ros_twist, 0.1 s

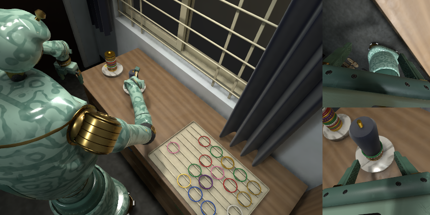R 610 -24 109, 65 35 -68, 48 -88 0, 81. L 423 279 165, 1 0 -100, 17 -98 0, 110. Base. Camera -132 -501 980, 58 23 -78, 42 -90 5

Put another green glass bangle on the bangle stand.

right_twist: {linear: {x: -0.072, y: -0.222, z: -0.015}, angular: {x: 0.00, y: -0.01, z: -0.68}}
right_gripper: {position: 0.081}
left_twist: {linear: {x: 0.000, y: 0.000, z: 0.000}, angular: {x: 0.00, y: 0.00, z: 0.00}}
left_gripper: {position: 0.110}
cmd_vel: {linear: {x: 0.000, y: 0.000}, angular: {z: 0.00}}
